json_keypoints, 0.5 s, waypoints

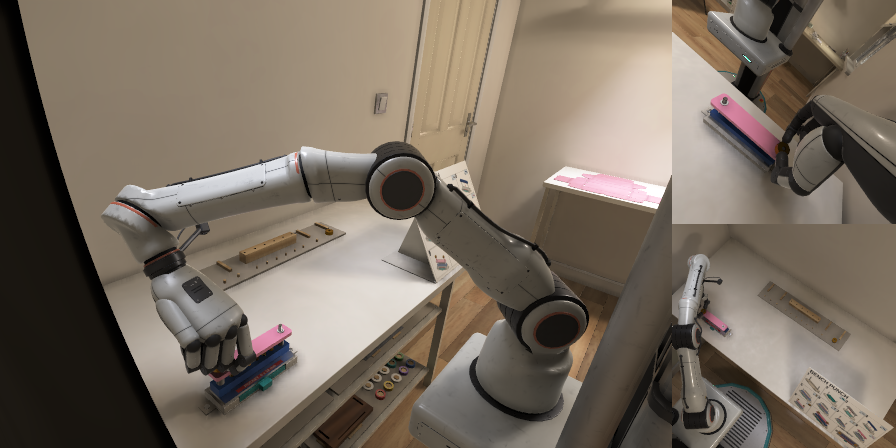R 456 398 881, 0 -1 -100, -99 -17 0, 9, tips 24 45 154, 26 86 157, 9 64 89, -15 60 80, -31 60 72. Base. Camera -19 693 1406, 57 -71 -41, -76 -65 7
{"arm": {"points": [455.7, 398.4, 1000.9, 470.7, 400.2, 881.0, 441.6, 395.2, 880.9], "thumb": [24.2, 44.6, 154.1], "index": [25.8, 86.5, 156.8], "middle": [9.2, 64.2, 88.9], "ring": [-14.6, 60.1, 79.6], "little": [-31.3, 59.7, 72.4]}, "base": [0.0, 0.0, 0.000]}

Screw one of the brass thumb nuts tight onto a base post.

{"arm": {"points": [456.4, 397.7, 999.7, 475.8, 400.7, 879.8, 437.9, 394.1, 879.7], "thumb": [23.1, 36.8, 154.1], "index": [24.6, 95.2, 156.9], "middle": [9.3, 63.2, 91.9], "ring": [-14.3, 59.5, 81.7], "little": [-31.3, 58.7, 74.4]}, "base": [0.0, -0.1, 0.000]}
